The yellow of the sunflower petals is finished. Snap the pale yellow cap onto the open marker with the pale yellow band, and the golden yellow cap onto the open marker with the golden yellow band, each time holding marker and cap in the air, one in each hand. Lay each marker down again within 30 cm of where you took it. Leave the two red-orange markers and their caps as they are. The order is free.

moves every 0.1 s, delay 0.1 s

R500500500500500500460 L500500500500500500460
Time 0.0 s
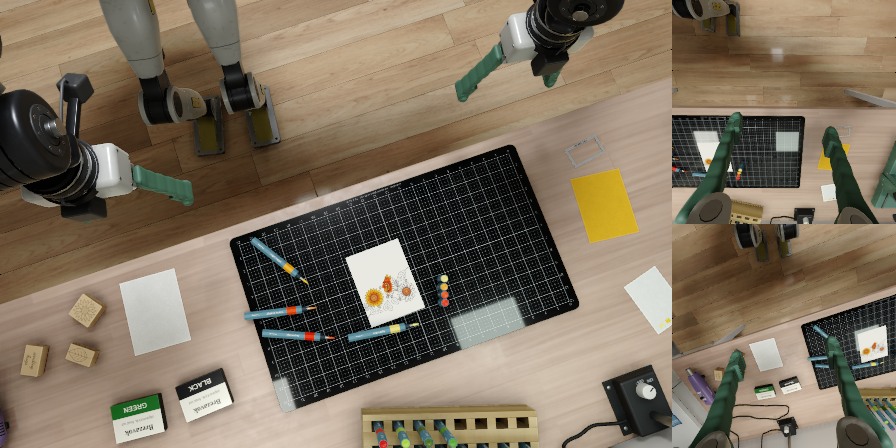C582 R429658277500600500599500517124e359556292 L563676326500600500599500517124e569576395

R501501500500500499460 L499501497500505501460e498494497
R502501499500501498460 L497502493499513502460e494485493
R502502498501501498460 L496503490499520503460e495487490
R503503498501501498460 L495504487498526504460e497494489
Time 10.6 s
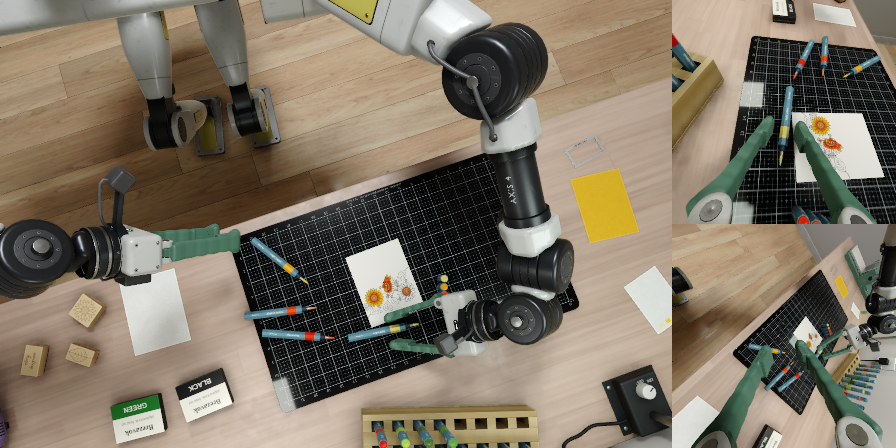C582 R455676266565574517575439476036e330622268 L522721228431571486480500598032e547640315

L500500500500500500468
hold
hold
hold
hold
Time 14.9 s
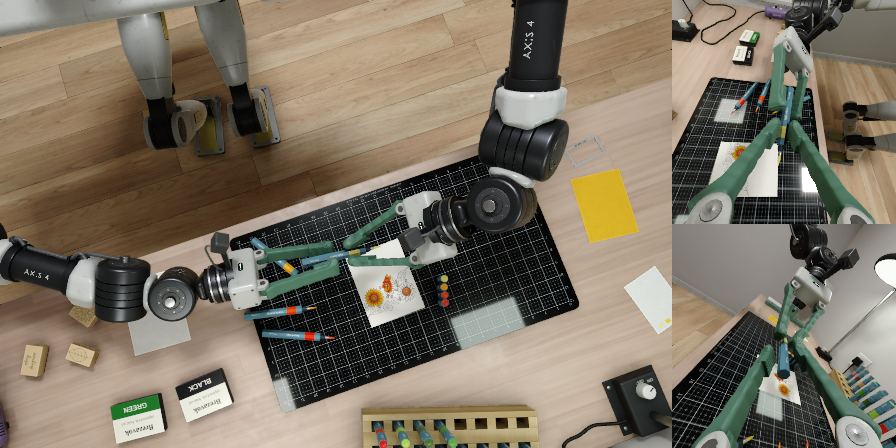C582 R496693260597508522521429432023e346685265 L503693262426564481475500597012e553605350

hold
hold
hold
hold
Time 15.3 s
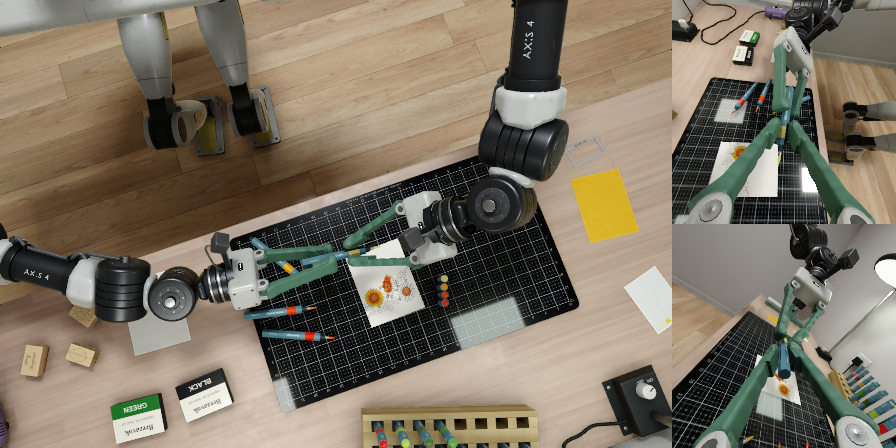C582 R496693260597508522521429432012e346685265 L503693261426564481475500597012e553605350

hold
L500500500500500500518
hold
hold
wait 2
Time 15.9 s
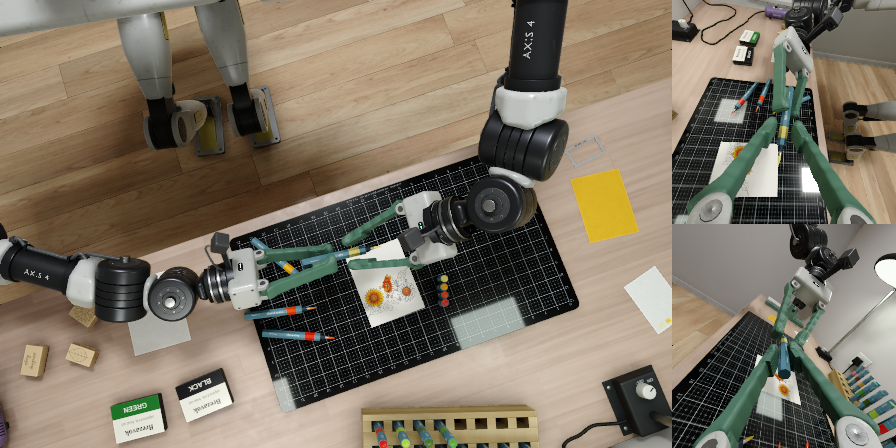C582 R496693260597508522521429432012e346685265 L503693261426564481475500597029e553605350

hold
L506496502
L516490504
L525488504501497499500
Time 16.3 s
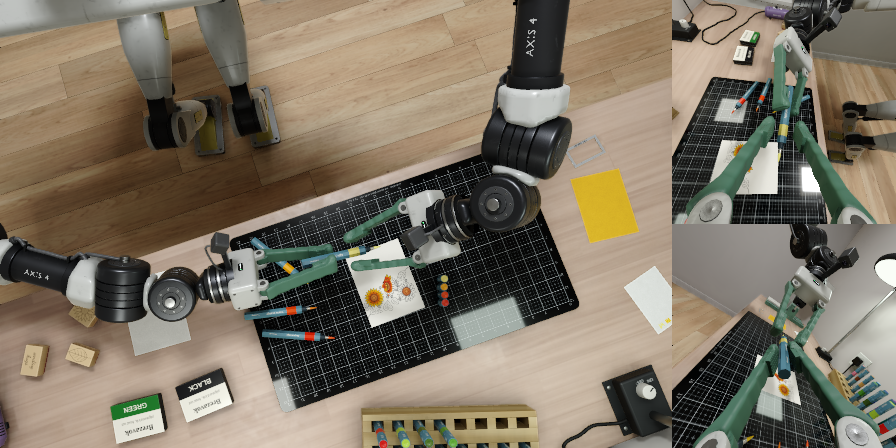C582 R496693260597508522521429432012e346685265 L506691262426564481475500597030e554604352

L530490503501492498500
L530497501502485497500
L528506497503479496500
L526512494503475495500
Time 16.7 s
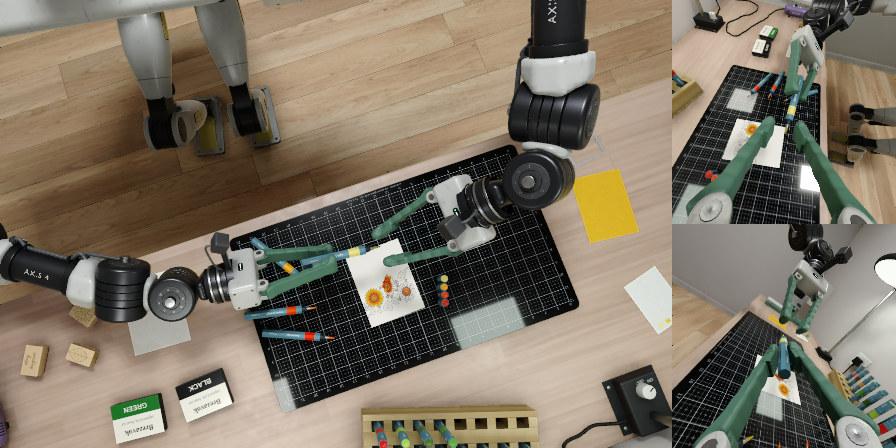C582 R496693260597508522521429432012e346685265 L519689263434568468455499589030e555602361

L525515493503472495500
L525515494502471496500
L525515494500471497500
L526516494499471498500
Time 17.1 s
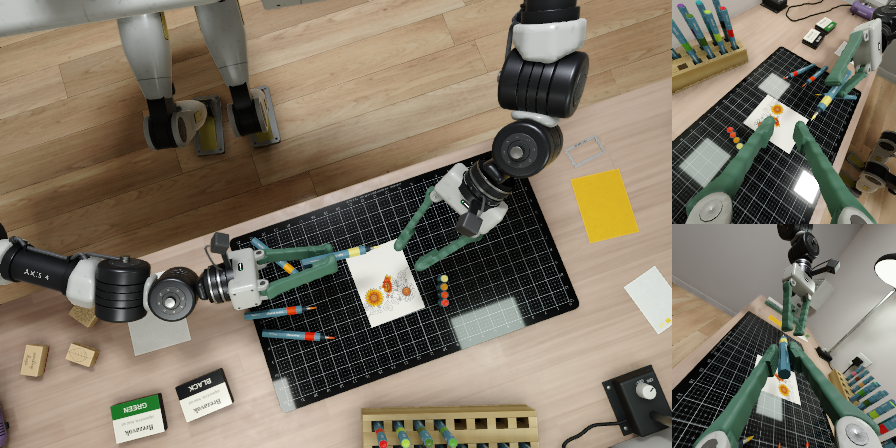C582 R496693260597508522521429432012e346685265 L529695260454572448425499566030e555599367

L526515493498471500500
L525514493496472501500e503503505
L525515494495472501500e503504501
L522513495495475501500
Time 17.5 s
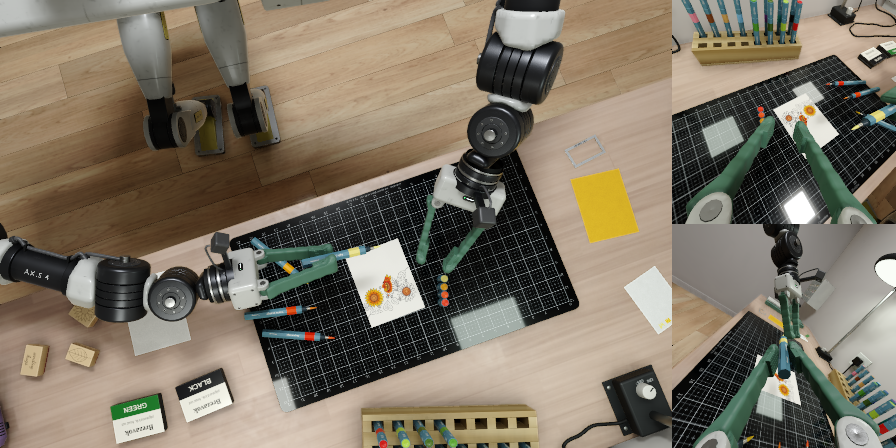C582 R496693260597508522521429432012e346685265 L541703257483568429403500523030e557601372

L519511496495479501500
L513507497496486500500
L505503499498494500500
L501500499
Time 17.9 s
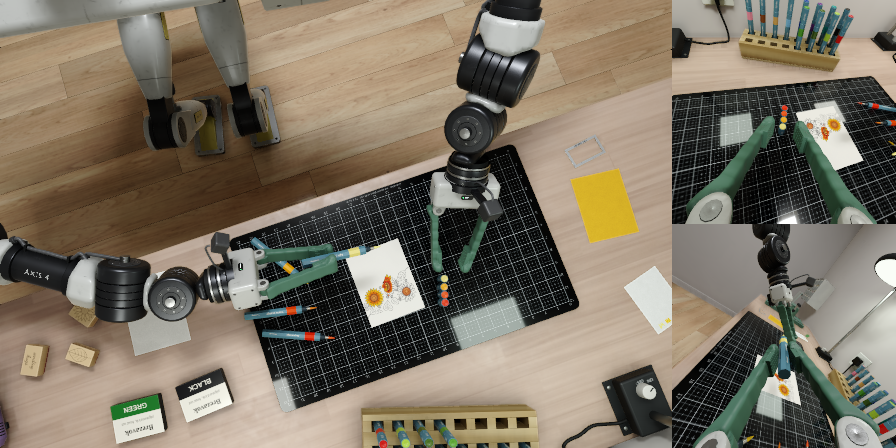C582 R496693260597508522521429432012e346685265 L547706256499564423400500502030e558604371

hold
hold
L500507498500499500500
L500515496
L500520494
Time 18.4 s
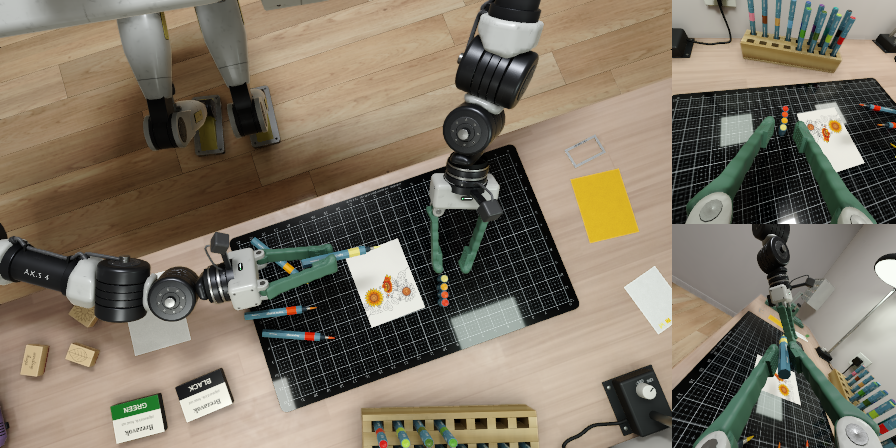C582 R496693260597508522521429432012e346685265 L547707256499564423400500501030e559605370

L500521493
L499520495
L499516495
L500512496
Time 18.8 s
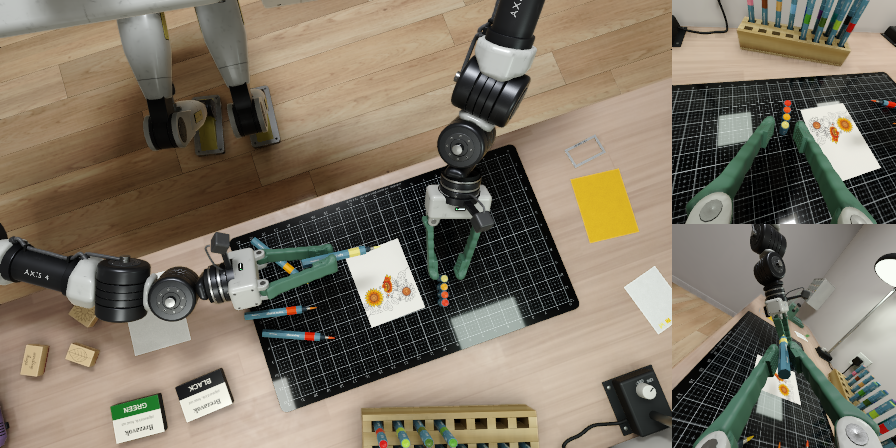C582 R496693260597508522521429432012e346685265 L547717253500564423400500500030e562612363

L500509497
L500506499
hold
hold
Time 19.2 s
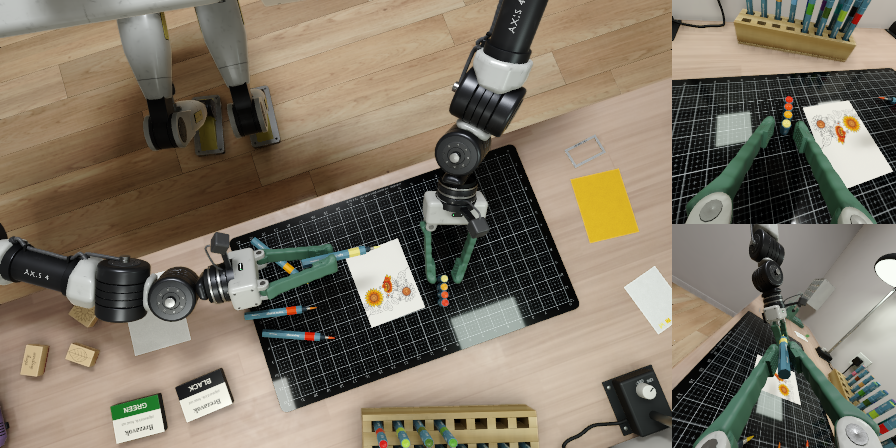C582 R496693260597508522521429432012e346685265 L547720252500564423400500500030e563614361

hold
L500500500500499500470
hold
hold
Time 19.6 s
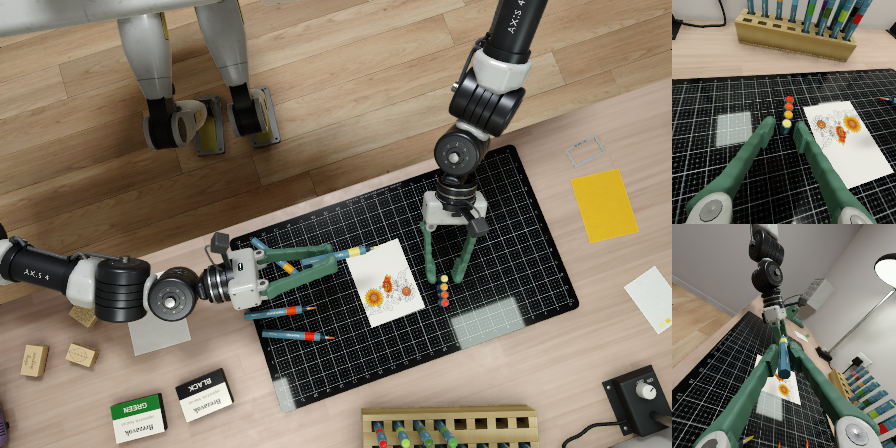C582 R496693260597508522521429432012e346685265 L547720252500564423400500500029e563614361

hold
hold
hold
hold
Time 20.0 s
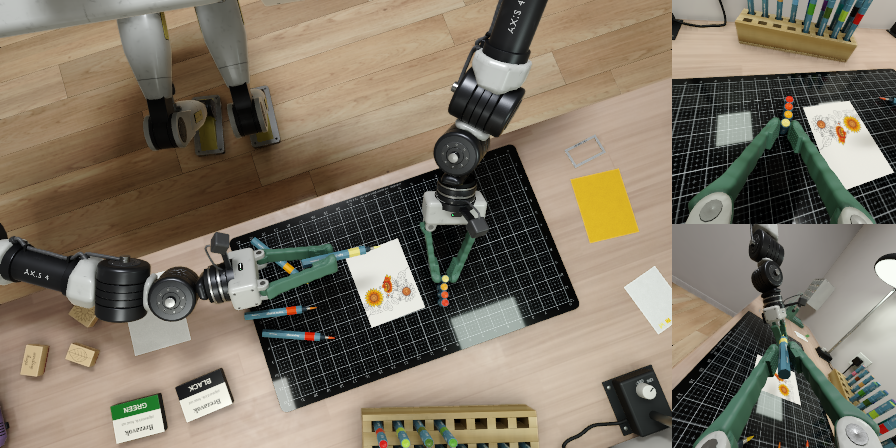C582 R496693260597508522521429432012e346685265 L547720252500564423400500500013e563614361

hold
L500495501e497494500
L500488503
L499480504
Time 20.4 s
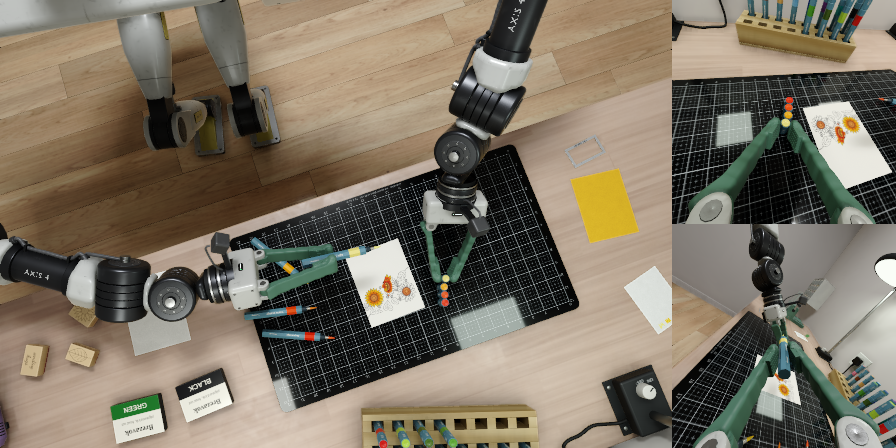C582 R496693260597508522521429432012e346685265 L547719252500564423400500500012e563613361

L500475505
L500474506501499502500
L498477507502498506500
L496482506504496512500
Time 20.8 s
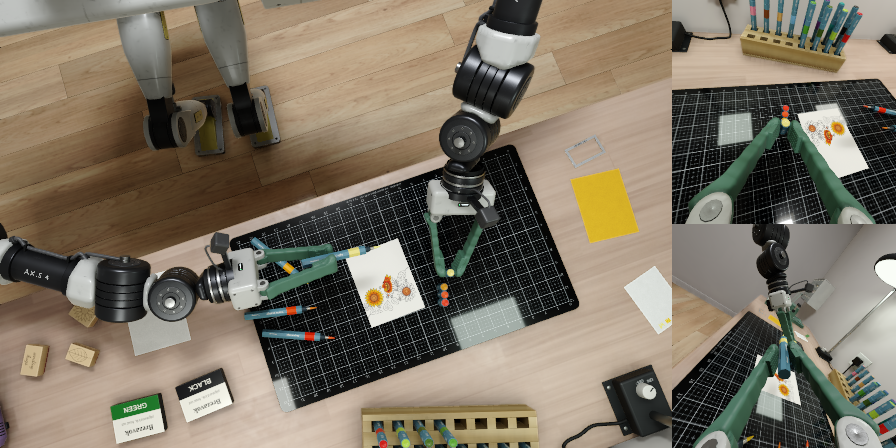C582 R496693260597508522521429432012e346685265 L546708254499564423400497499012e560606368

L495489505506493518500
L494493505508491522500e498497507
L493495505510489524500e500499505
L492496505511489525500e502503503
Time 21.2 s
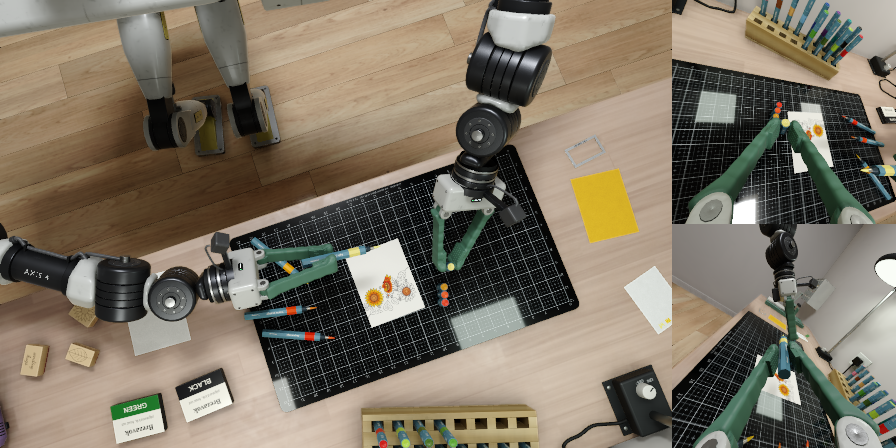C582 R496693260597508522521429432012e346685265 L544703257488570429406470486012e559603373

L492496505512488525500
L492497505512488524500
L492496504513488523500
L493496505515488522500
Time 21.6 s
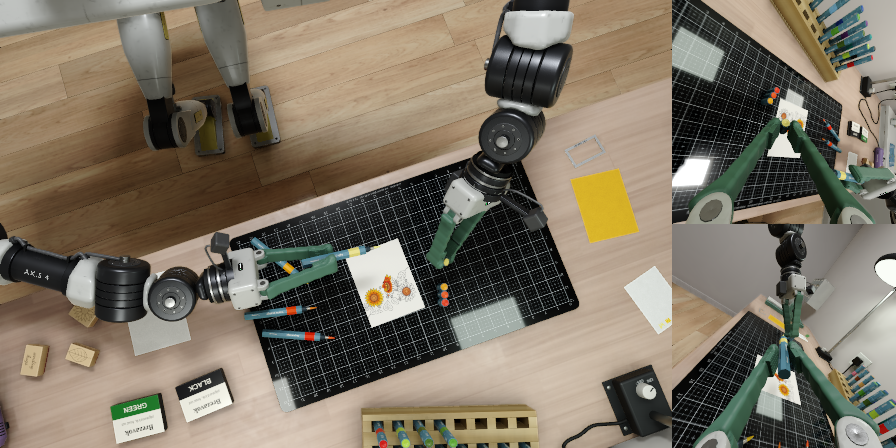C582 R496693260597508522521429432012e346685265 L540702259473574439428442462012e560605374

L493496505516487521500
L492496505517487520500
L492497505517487520500
L493496505518487519500
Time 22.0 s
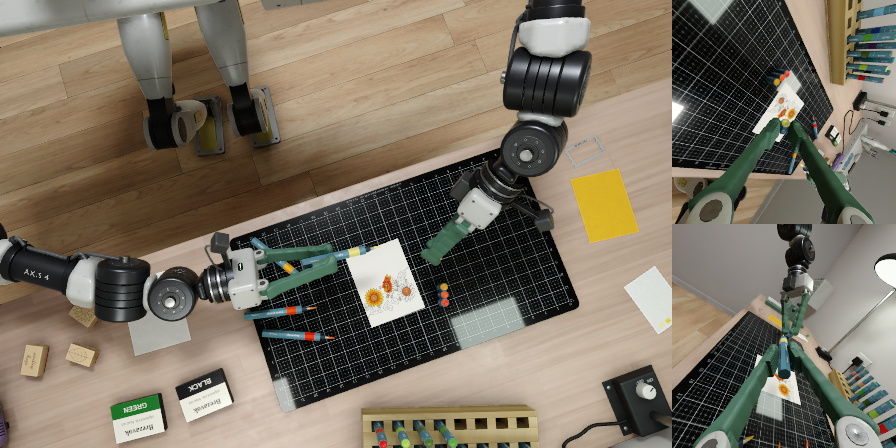C582 R496693260597508522521429432012e346685265 L537700261460577451458436435012e562608372

L493496506519487518500
L492496506520487517500
L492496505521487516500
L492496505522488515500
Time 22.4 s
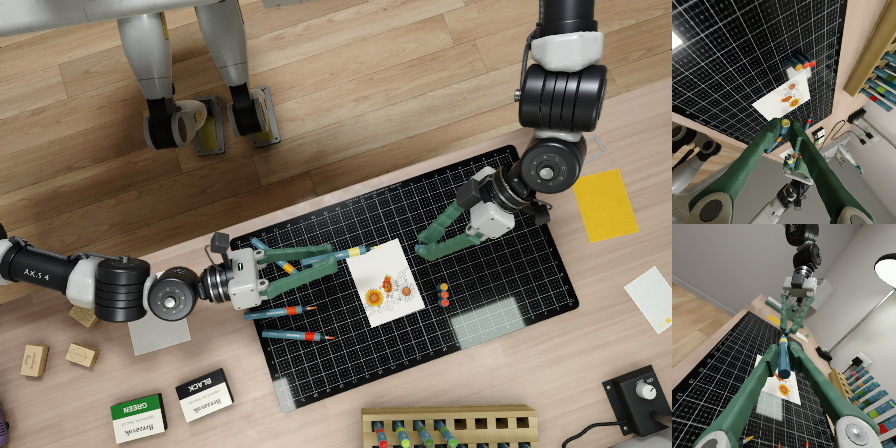C582 R496693260597508522521429432012e346685265 L533698264446576465493455411012e563612367

L493496505522488514500
L492496505522488513500
L491496505521489511500
L488496503517491508500
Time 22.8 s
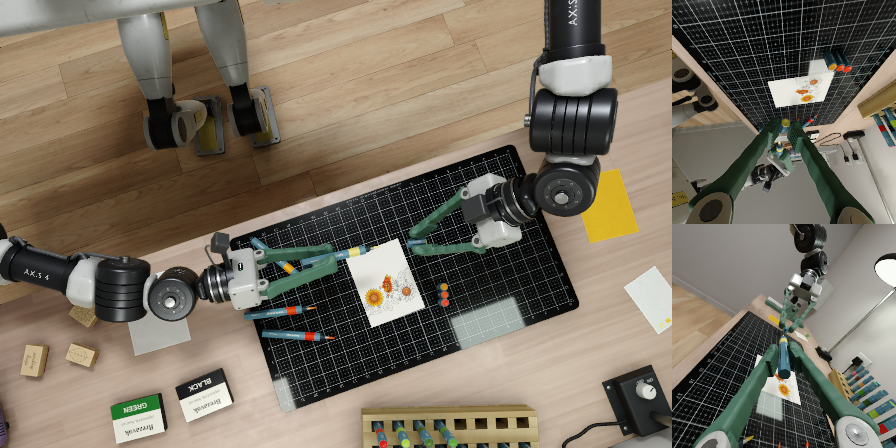C582 R496693260597508522521429432012e346685265 L530696266435574480517488402012e563614360

L484497500511495506500
L483498498505498503500
L484499497502499501500
L489498497
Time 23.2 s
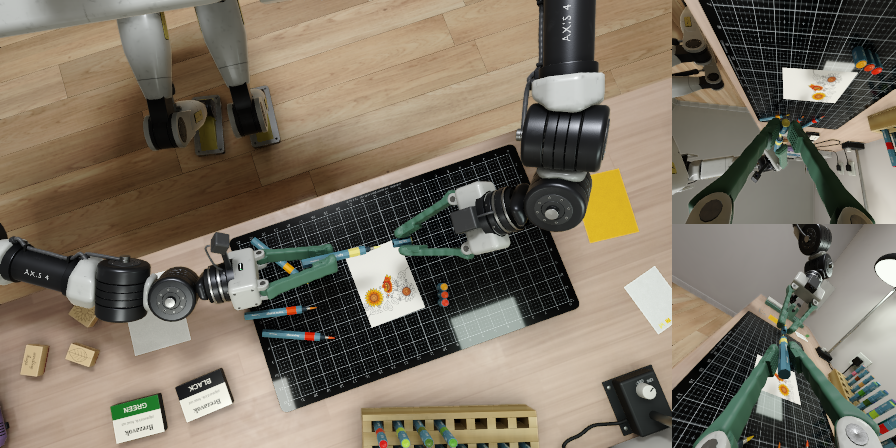C582 R496693260597508522521429432012e346685265 L523695266432572484522500402012e563615357

L495499499
hold
hold
hold
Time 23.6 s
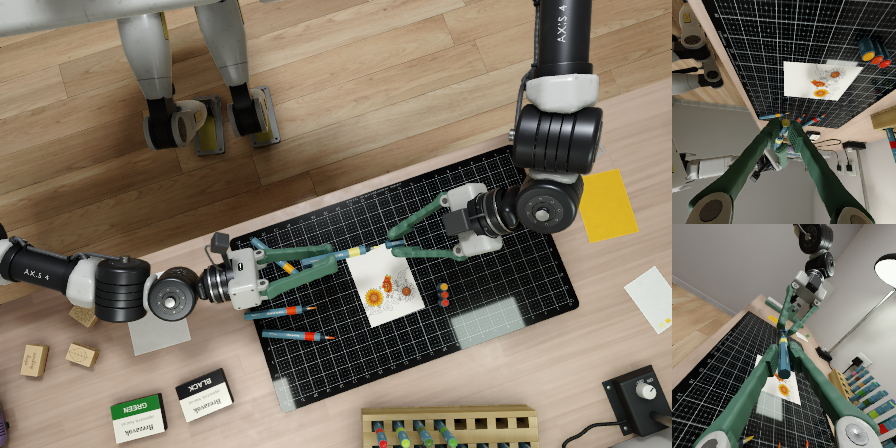C582 R496693260597508522521429432012e346685265 L521695265432572484522500402012e563615357

L499501500500498500500
L497502500500497500500
L494501499
L491500498500499500500
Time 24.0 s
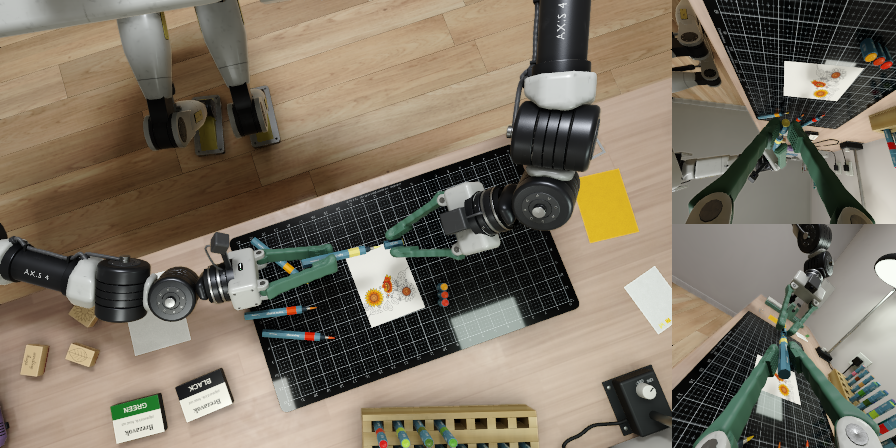C582 R496693260597508522521429432012e346685265 L520695265433572483525500403012e563616358

L491500498
L492500499
hold
hold
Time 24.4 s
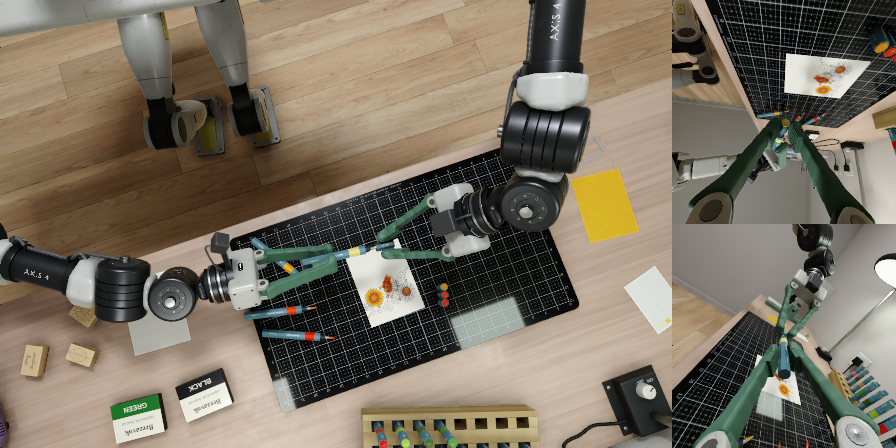C582 R496693260597508522521429432012e346685265 L517695265433572482525500403012e563616358

hold
L498500500
L496500499
L494500499
L493499499
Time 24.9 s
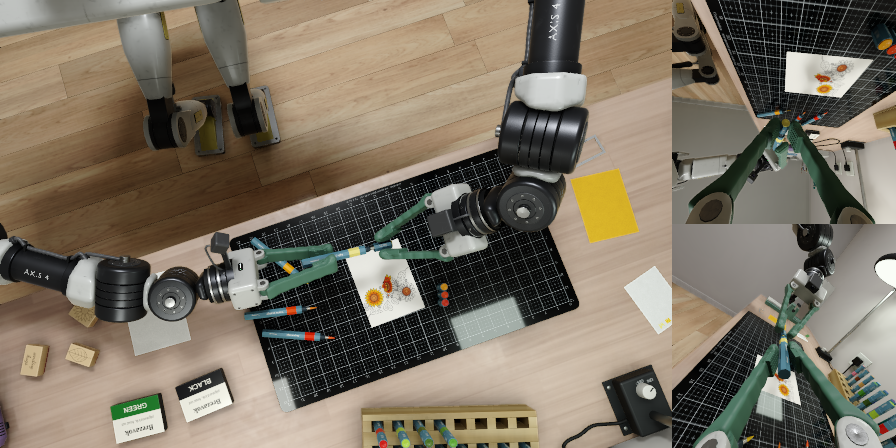C582 R496693260597508522521429432012e346685265 L516695264433572482525500403012e563616358

L493499499
L493500498
L494500498
L495500499
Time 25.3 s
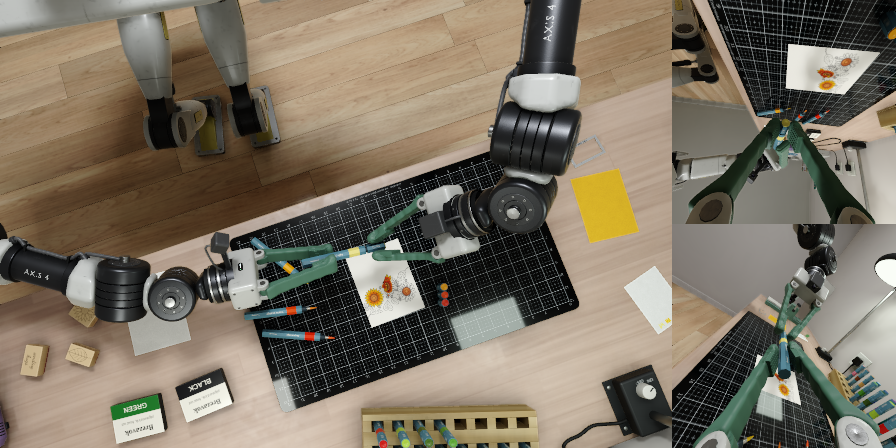C582 R496693260597508522521429432012e346685265 L513695264433572482525500403012e563616357

hold
hold
hold
L496499500
L493499499
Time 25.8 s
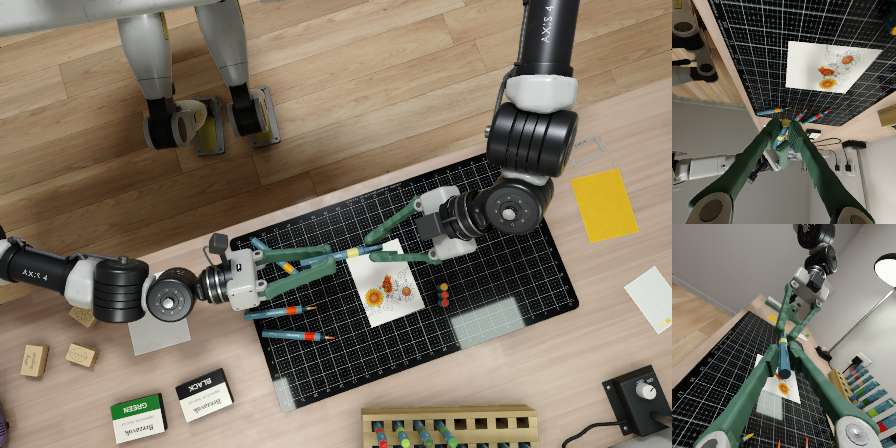C582 R495693259597508522521429432012e345685265 L512695263433572482526500403012e563616357

L491499498
L489499498
L488499499
L488499499
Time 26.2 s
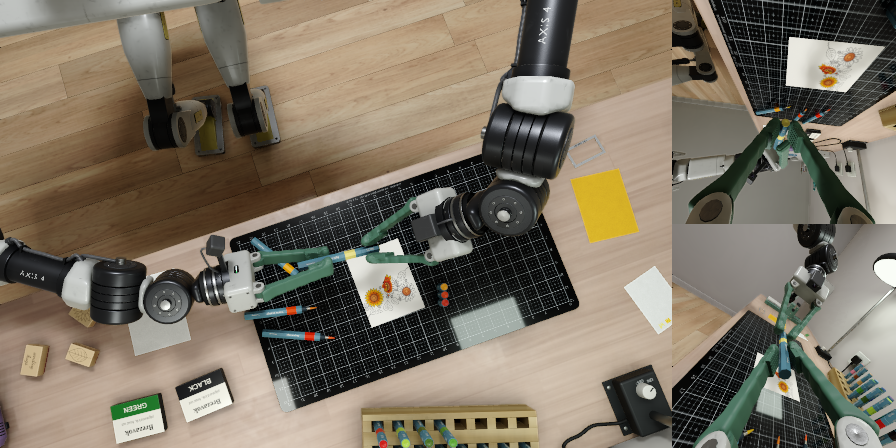C582 R494693259597508522521429432012e344685265 L510695263434573482526500403012e562616356

hold
hold
L491498499
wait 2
L494499500
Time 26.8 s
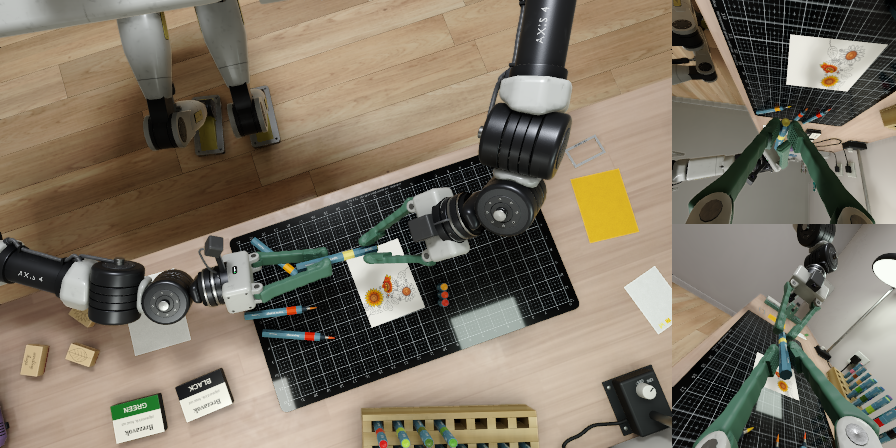C582 R494693258597508521521429432012e344685265 L510695263434573482526500404012e562615356

L498499501
L502500501
L504501501
L506501502
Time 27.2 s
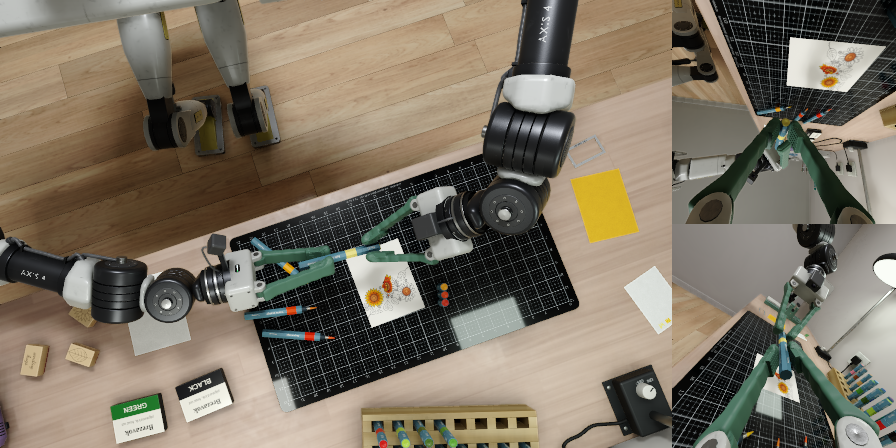C582 R495693259597508521520429432012e345685265 L511695263433572482525500403012e563616356

L506500502
L505500501
hold
hold
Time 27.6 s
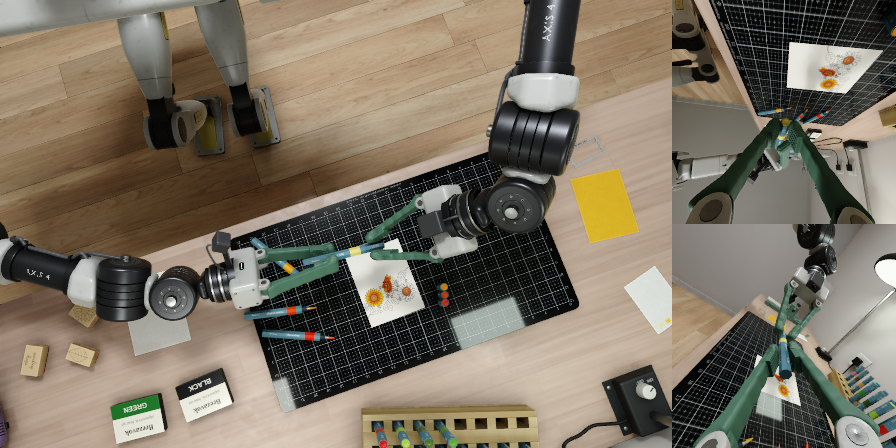C582 R497693260597508521520429432012e346685265 L512695264433572482525500403012e563616357

R498500499500500500520
hold
hold
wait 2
L500500500
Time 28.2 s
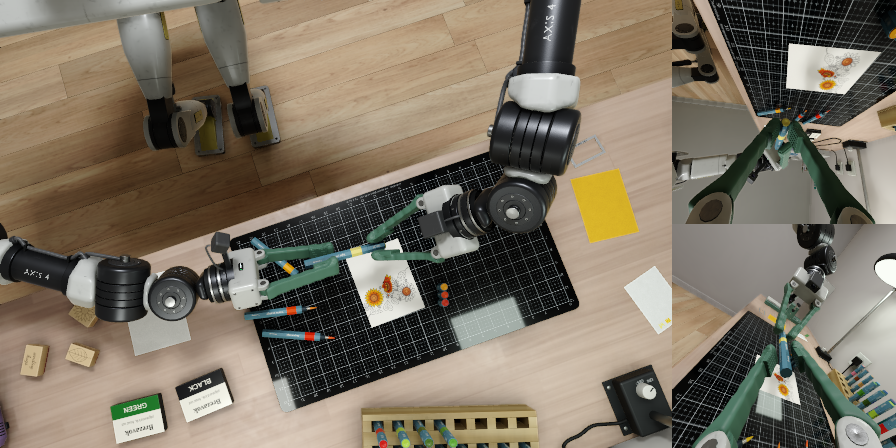C582 R496693260597508521520429432033e346685265 L513695264433572482525500403012e563616357

R499500500 L501500500
R492500499 L504501501
R484499497 L508501503
R477498495501500500500 L511502504
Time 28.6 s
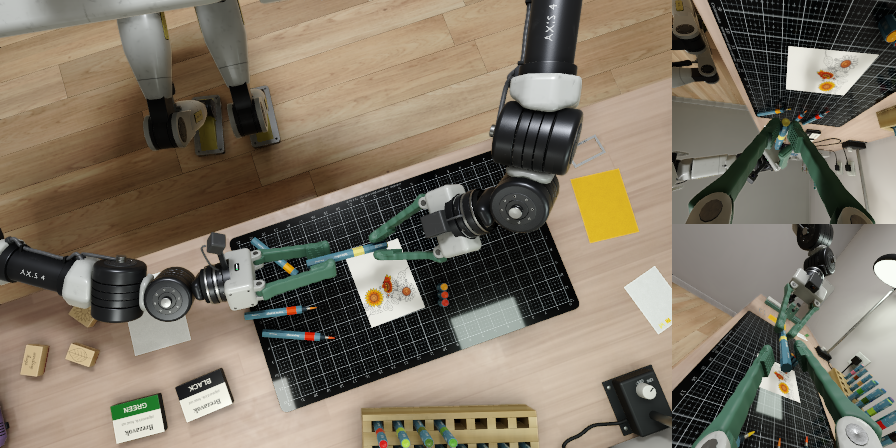C582 R494693259597508521520429432032e344685265 L514695264433572482525500403012e563616357

R474499495502501502500 L513504506500500499500
R476502497505504505500 L513508510501501498500
R480503499508507508500 L511511515501502496500
R484506501512511512500 L508515519501502495500
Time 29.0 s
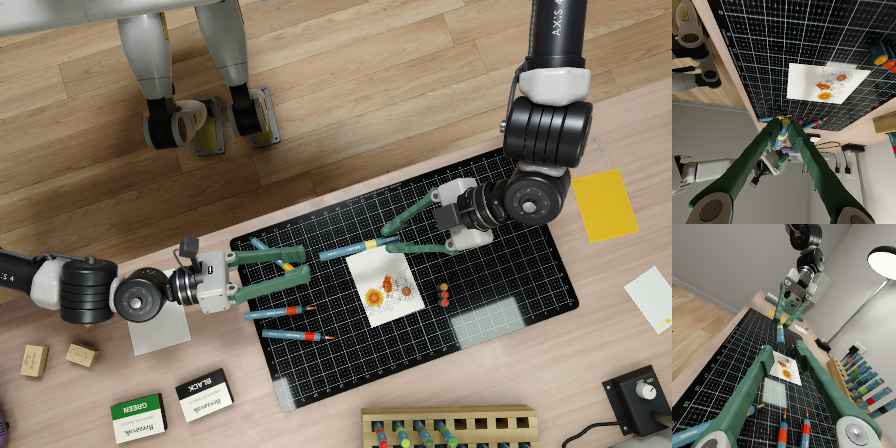C582 R482694258598513516521436426032e331684264 L520698269435574483524500403012e564616360

R488507503515514514500 L506517521501502494500
R490508504517516514500 L505520521502502494500e497492505
R490509504517518514500 L504521519502503494500
R489509504516519513500 L502521514501502496500
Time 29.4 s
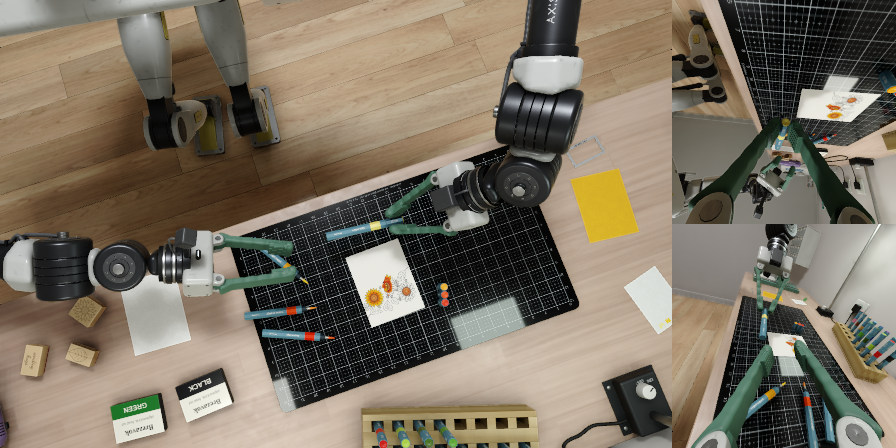C582 R477697259595532498511460409032e328679264 L522707278441579487521500402012e563613363

R490509504515520512500 L501520510501501497500
R490509504515521511500 L501520506
R489509504515522511500 L501518502
R490509504514522509500 L500516501
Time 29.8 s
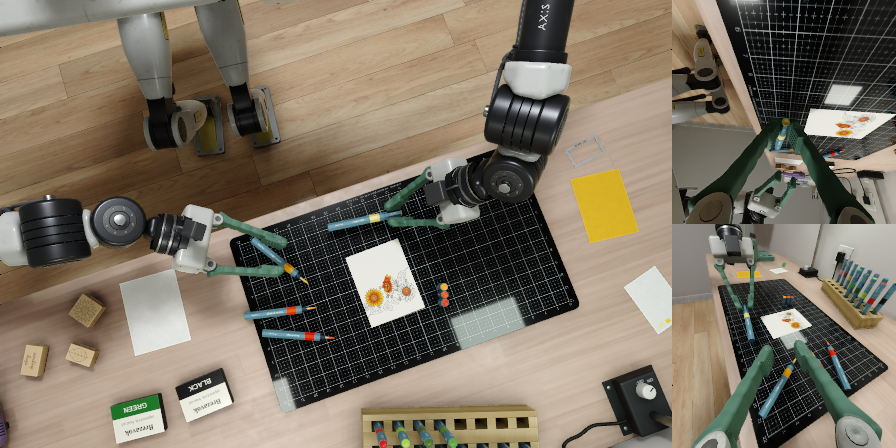C582 R472701261584550479486482403032e333671262 L522715281443581489520500402012e564616362

R491508504513522508500 L500513500
R490508504512522507500 L500510500
R490507504510523506500 L500508500
R491507504509521506500 L500506500
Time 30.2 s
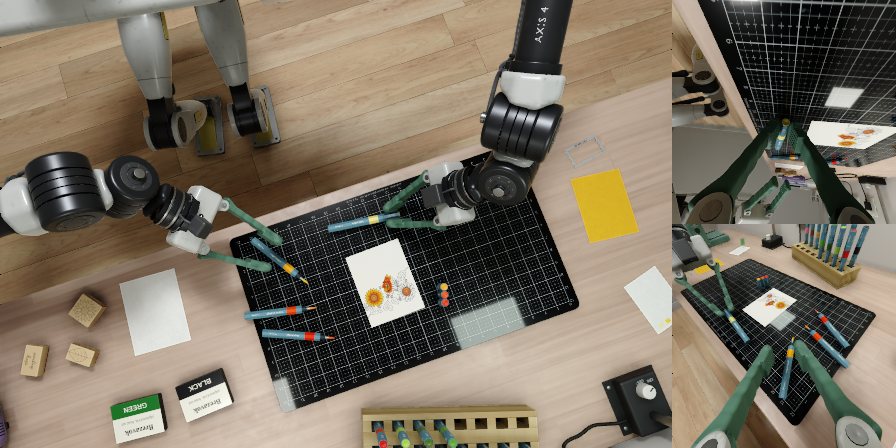C582 R468705262569562463455496411032e347662262 L522720281443581489520500402012e565618360

R492506503507518505500e535465506 L500505500
R494504502505513503500e524469506 L500503500
R497502501502506502500 L500501500500500499500
hold
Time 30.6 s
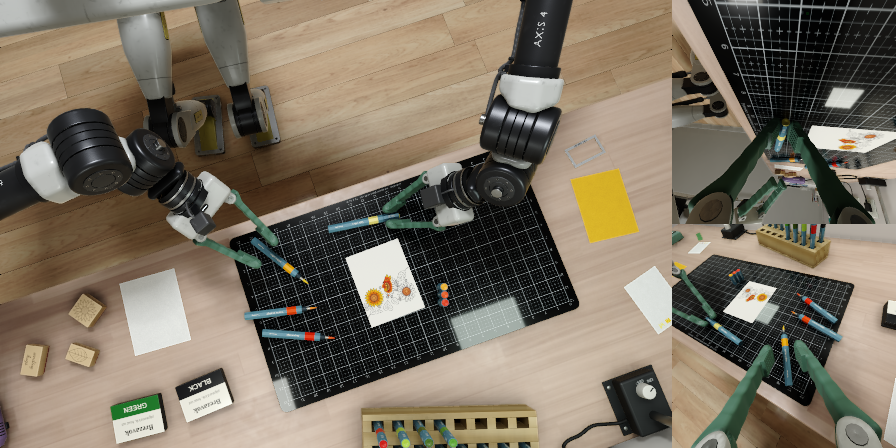C582 R465706263558568455439500421032e356651263 L523722281443581488520500402012e565618360

hold
R501500500
L500500500500500500517
hold
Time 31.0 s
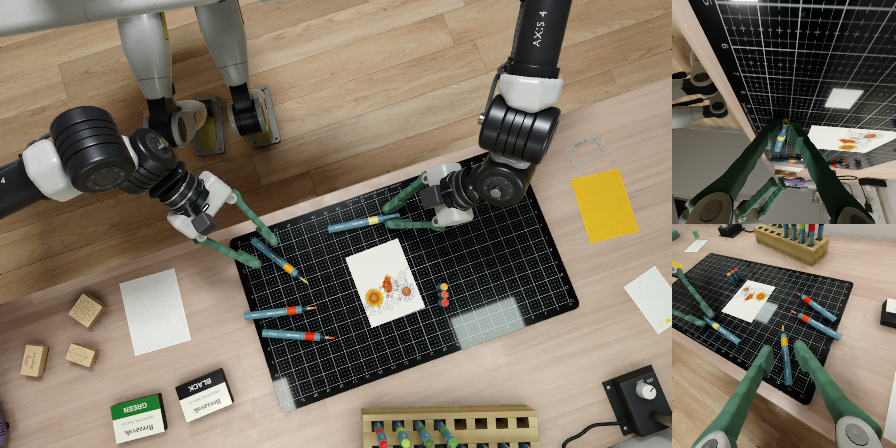C582 R465706263558568456439500421032e357651263 L522722281443581488520500402012e565618360

hold
hold
hold
R500500500
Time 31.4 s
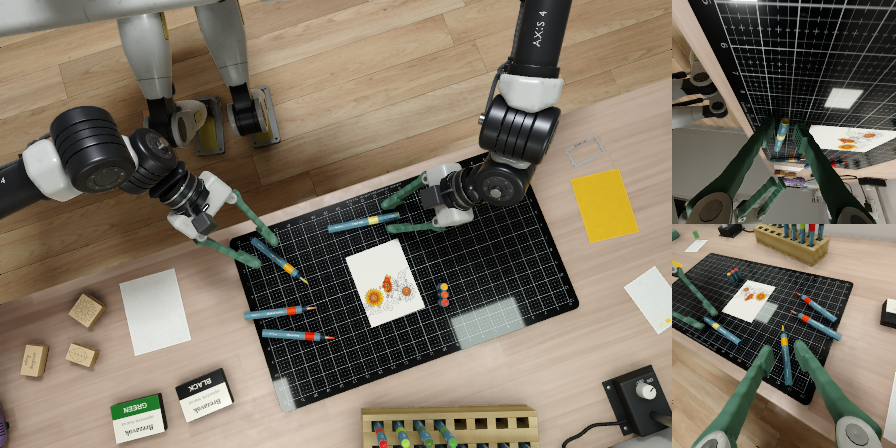C582 R465706263558568456439500421032e357651264 L522722281443581488520500402029e565618360

hold
R501505499e499496500 L501497500
R502512499500501500500e502494501 L501490500
R503517498e503499501 L501483500
R504521498500501500500e504509500 L502478501
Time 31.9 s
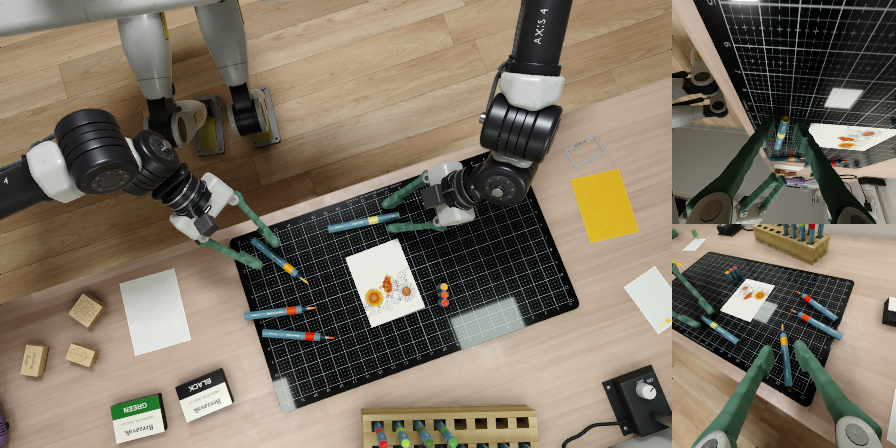C582 R466710263557568455439500421032e358650264 L523719281443581488520500402030e564616361

R504521497e502514499 L502476501
R504518497 L502476500
R503515498 L502478500
R503511498 L501482500
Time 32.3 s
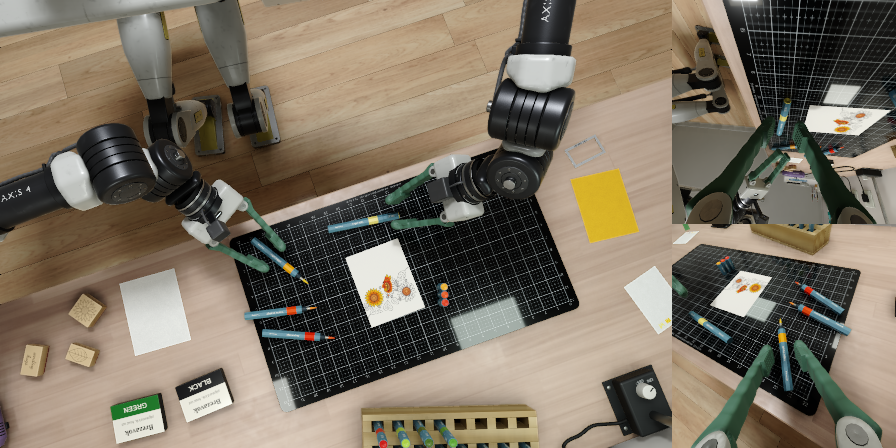C582 R467717262557568455438500422032e359654264 L524709281443581488520500402030e563613364

R502507498 L500489500
hold
L501499500
hold
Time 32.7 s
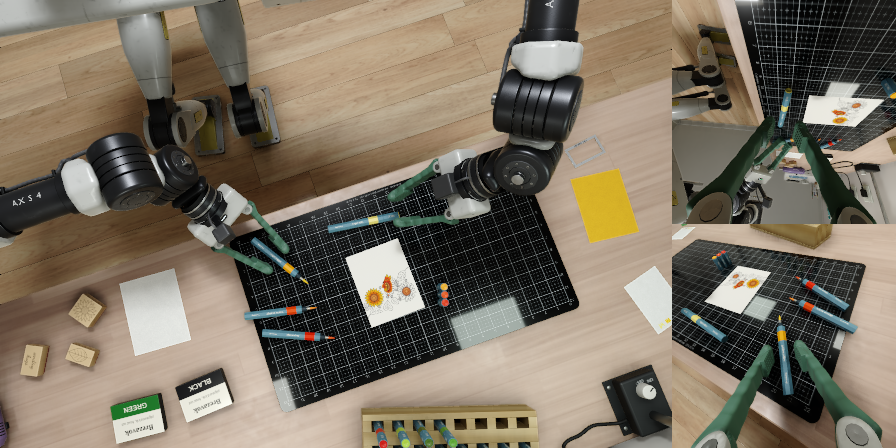C582 R468721261557568455438500422032e359657264 L524704281443581488520500402030e562611366

R500500500500501500468 L500500500
R500500500
hold
hold
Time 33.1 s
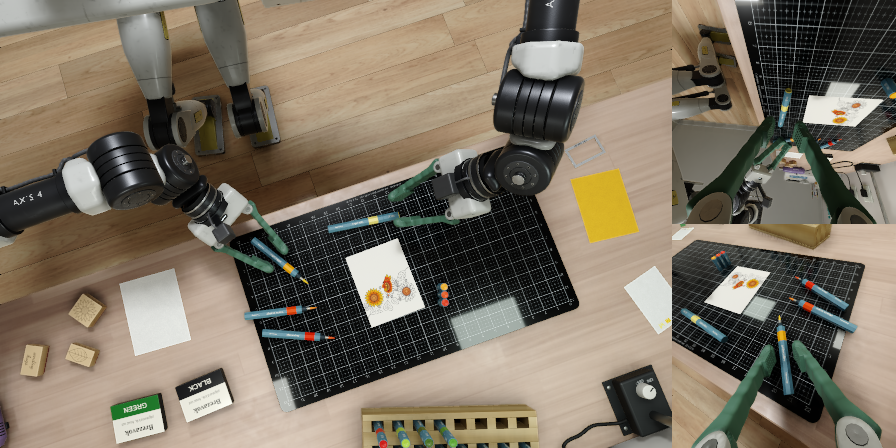C582 R468721261557568454437500422021e359657264 L524704281443581488520500402030e562611366

hold
hold
hold
R500498500 L502500498496503499500
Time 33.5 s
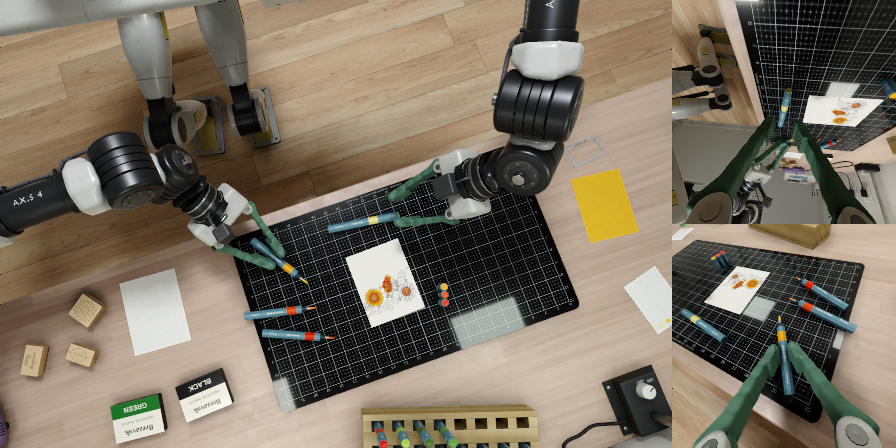C582 R468721261557568454437500422012e359657264 L524704281443581488520500402030e562611366

R500495500 L504501494490507496500
R500492500 L506501491485510493500
R500491501 L508501489481513492500
R500490501 L509501488480514490500
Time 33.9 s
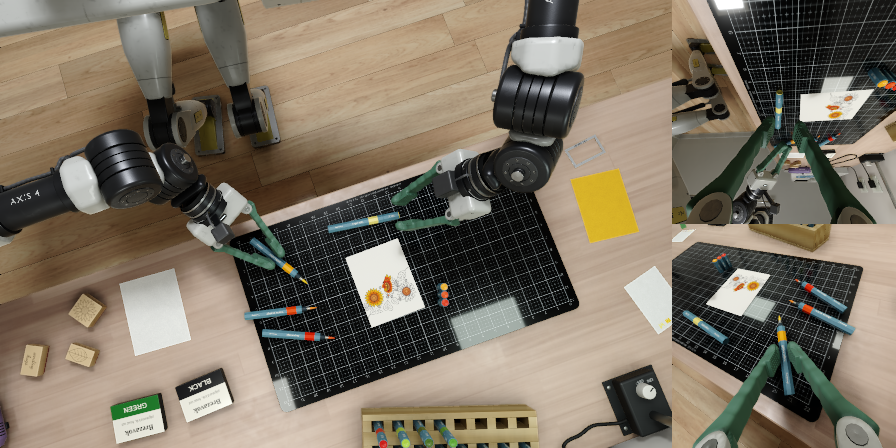C582 R468718261557568454437500422012e359655264 L526704278447583481507482402030e562610369

R500489500 L510501487479515488500
R500487500500499500500 L510501487479515487500
R500487500 L510501486480515486500
R501487500500499500500 L509501487481515485500
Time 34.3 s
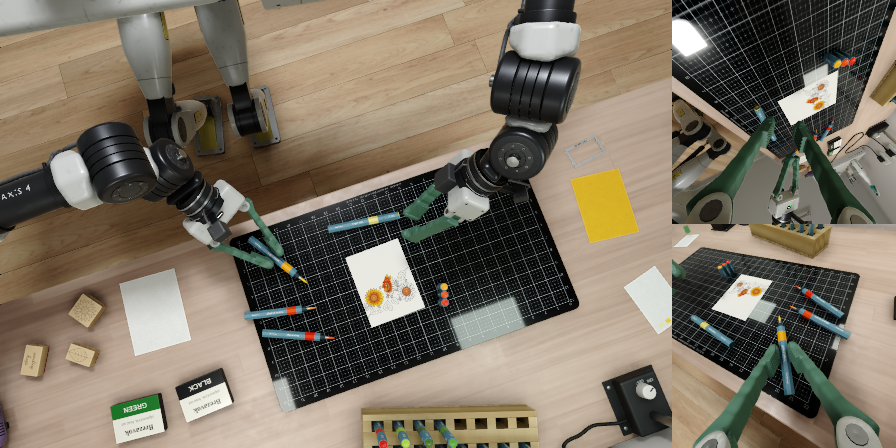C582 R468713261557568455438500421012e359651264 L530705273457583466479454414030e562609372

R501486500500498500500 L510501487481515485500e498495506
R501486501500497500500 L510501487482515484500e498496505
R502486502500496500500 L510500487483515482500e498497504
R503487503501495500500 L510501487483515481500e498497503
